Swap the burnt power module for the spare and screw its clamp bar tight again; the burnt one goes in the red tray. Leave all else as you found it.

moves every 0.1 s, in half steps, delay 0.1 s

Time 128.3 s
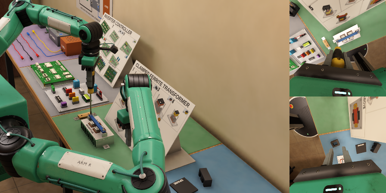C529 R501689505500600500587500550030e509655415 L455678589499600500479500402031e379625641

L500504500498620499500e510534511
L497504501499618497500
L496504502498618496500e505534510
L497504501499620497500
L499504502498618499500e509532508
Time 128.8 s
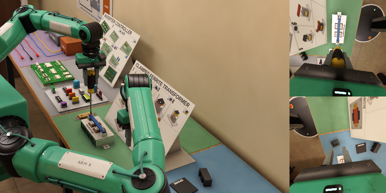C529 R501690505500600500587500550030e509655415 L455678589499600500405499470031e381633643

L497504501499618497500
L497504501499618497500e508530505
L497504501499618497500
L501504503498618499500e508530505
L497504501499620497500
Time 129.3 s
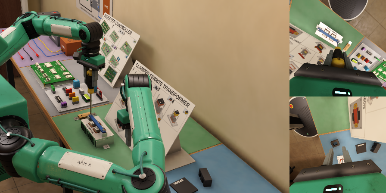C529 R501690505500600500587500550030e509655415 L455678589499600500426500568031e384641644

L499504502499620497500e507528504
L499504502499618497500
L498504503499610497500e505524503
L498504503499572497500
L498504503499530497500
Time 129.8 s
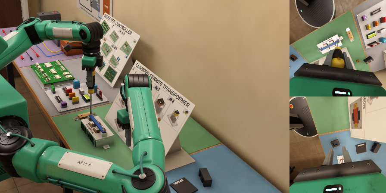C529 R501689505500600500587500550030e509655415 L455678589499600499520501598031e386647645

hold
hold
L497498501
L496494500501492498500
L497492498503450499500
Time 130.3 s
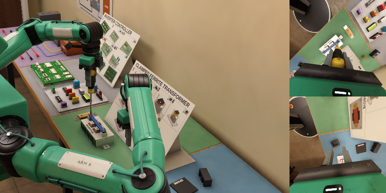C529 R501690505500600500587500550030e509655415 L455678589499600499533501594031e386648645

L495494497503406499500e487452494
L498498499502382501500e481440493
L496496502500378500500
L497498501500376500500e492472495
L498498499502376501500e493468493
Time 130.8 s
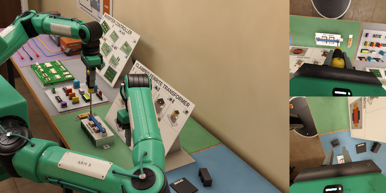C529 R501689505500600500587500550030e509655415 L455677589500600499448500586031e383638644

L498498499502378501500
L498498499502378501500e490470494
L496498502500378500500
L497498501502376501500e490464489
L498498499502376501500
